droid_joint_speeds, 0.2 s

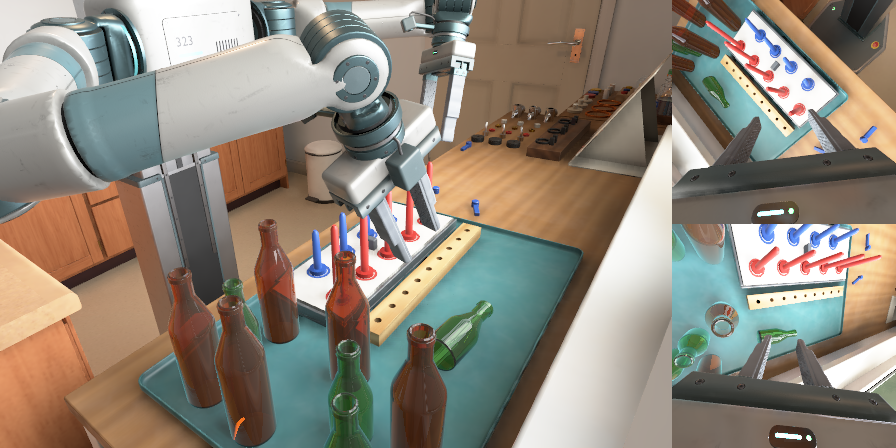R joints 83 41 -74 92 -80 78 -116, 670 -149 207, 6 46 -89, 24 86 46, 47. L joints 89 56 -79 121 -80 80 -62, 521 203 223, 5 -34 -94, -79 56 -25, 88. Torso joints 715. Base. Camera 909 -606 498, -55 69 -47, 80 60 -5

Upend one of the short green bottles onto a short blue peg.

[0.04, -0.09, -0.14, 0.06, -0.27, -0.05, 0.82, 0.37, 0.00, 0.00, 0.00, 0.00, 0.00, 0.00, 0.00, 0.31, 0.000, 0.000, 0.000, 0.00]
